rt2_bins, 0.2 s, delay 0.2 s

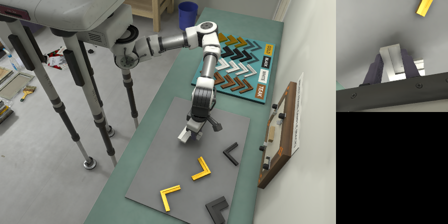R 634 -182 64, 0 1 -100, -20 -98 -1, 35. Base. Camera 721 -730 896, -22 58 -79, 93 36 0

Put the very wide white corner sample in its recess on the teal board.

0 124 152 128 129 127 99 197 128 128 128
